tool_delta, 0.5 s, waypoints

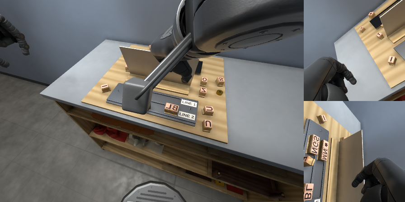R 56 186 236, 36 88 31, -61 -3 79, 20, tips 15 22 124, 15 71 125, 6 44 74, -10 40 66, -22 39 59. L -355 165 288, 0 100 0, -29 0 -96, 25, tips 15 -19 124, 15 -75 125, 6 -43 74, -10 -40 66, -21 -39 59. Base. Head 7 42. Camera 1271, -1 77 63, 100 2 0

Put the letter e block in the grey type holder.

R596560542485481482500t500500500i501500500m500499500r500500499l500500500 L500500499500500500501t500500500i500500500m500500500r500500500l500500500
